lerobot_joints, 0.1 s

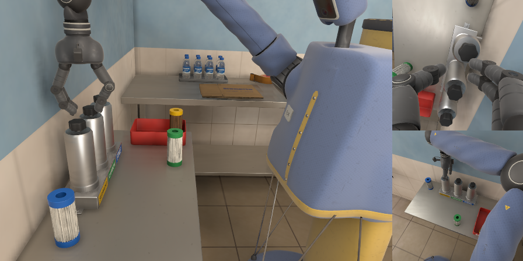R joints 134 10 -118 88 -72 44 158, 770 48 264, 0 0 -100, 99 12 0, 41, tips 0 -33 176, 15 30 177, -15 31 177. Torso joints 463. Base. Camera 583 807 511, -13 -91 -39, -99 12 5
{"j1.pos": 134.2, "j2.pos": 9.5, "j3.pos": -118.2, "j4.pos": 88.5, "j5.pos": -72.3, "j6.pos": 43.6, "j7.pos": 157.7, "grip.pos": 27, "thumb_x.pos": 0.0, "thumb_y.pos": -33.1, "thumb_z.pos": 176.0, "index_x.pos": 15.2, "index_y.pos": 30.2, "index_z.pos": 177.0, "middle_x.pos": -15.2, "middle_y.pos": 31.1, "middle_z.pos": 177.2, "t1.pos": 463.3, "forward.pos": 0.0, "left.pos": 0.0, "turn_left.pos": 0.0}

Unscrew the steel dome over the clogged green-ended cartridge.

{"j1.pos": 134.2, "j2.pos": 13.9, "j3.pos": -117.3, "j4.pos": 91.5, "j5.pos": -74.5, "j6.pos": 41.9, "j7.pos": 163.8, "grip.pos": 31, "thumb_x.pos": 0.0, "thumb_y.pos": -35.9, "thumb_z.pos": 177.0, "index_x.pos": 15.2, "index_y.pos": 33.9, "index_z.pos": 178.1, "middle_x.pos": -15.2, "middle_y.pos": 34.3, "middle_z.pos": 178.3, "t1.pos": 463.1, "forward.pos": 0.1, "left.pos": 0.0, "turn_left.pos": 0.0}
